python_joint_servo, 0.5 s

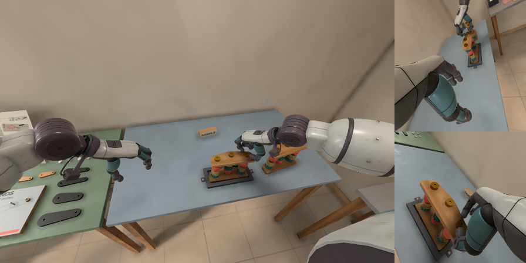R joints 11 81 -20 127 56 -44 22, 504 -364 948, 0 -1 -100, 91 42 -1, 15, tips 23 34 133, 26 83 135, 9 55 81. L joints 86 63 -86 128 81 -49 -6, 500 119 1028, -1 0 -100, -34 94 0, 79, tips 22 -8 153, 34 -107 155, 9 -108 155. Torso joints 545. Camera 140 -21 1527, 69 -19 -70, -27 -96 0
right.servo_j([0.197, 1.409, -0.352, 2.209, 0.974, -0.773, 0.387])
right.gripper.move(0.015)
right.move_thumb(0.023, 0.034, 0.133)
right.move_index(0.026, 0.083, 0.135)
right.move_middle(0.009, 0.055, 0.081)
left.servo_j([1.494, 1.095, -1.500, 2.233, 1.417, -0.860, -0.104])
left.gripper.move(0.079)
left.move_thumb(0.022, -0.008, 0.153)
left.move_index(0.034, -0.107, 0.155)
left.move_middle(0.009, -0.108, 0.155)
torso.move(0.545)

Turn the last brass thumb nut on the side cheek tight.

right.servo_j([0.371, 1.338, -0.427, 2.032, 1.615, -0.889, -0.637])
right.move_thumb(0.024, 0.034, 0.133)
right.move_index(0.025, 0.083, 0.135)
right.move_middle(0.009, 0.054, 0.092)
left.move_index(0.034, -0.108, 0.155)
